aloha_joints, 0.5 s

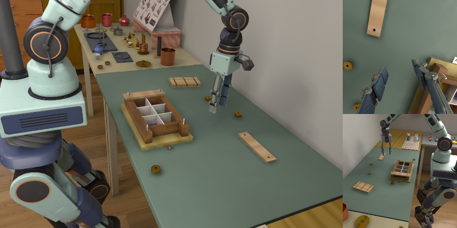R joints 7 35 -9 97 6 50 41, 529 -119 119, -1 0 -100, -86 -51 1, 56. Torso joints 372. Base. Camera 39 -813 564, 36 78 -51, 92 -38 6
[0.121, 0.605, -0.151, 1.694, 0.110, 0.864, 0.717, 0.41, 0.372, 0.000, 0.000, 0.000]

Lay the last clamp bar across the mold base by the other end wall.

[0.231, 0.962, -0.250, 1.195, 0.234, 1.010, 1.005, 0.41, 0.372, 0.000, 0.000, 0.000]
